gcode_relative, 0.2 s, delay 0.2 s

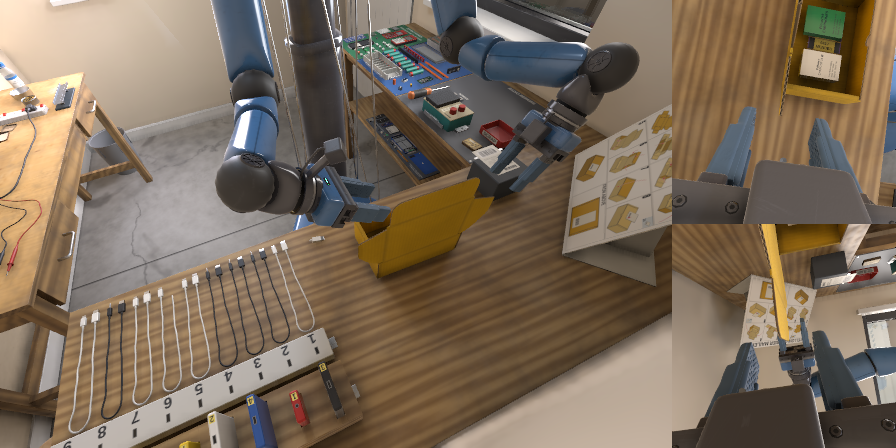R 581 -146 292, 3 85 -53, -100 3 -1, 51. L 590 162 230, 0 -50 -86, -100 3 -2, 50. Base. Camera 898 -320 688, -59 19 -78, 38 92 -6

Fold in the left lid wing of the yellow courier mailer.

T1 G91 G1 X1.7 Y12.0 Z-7.6 A0.0 B1.5 C0.0 S42.7
T2 G91 G1 X-0.4 Y-4.5 Z-9.1 A0.0 B0.5 C0.5 S41.9
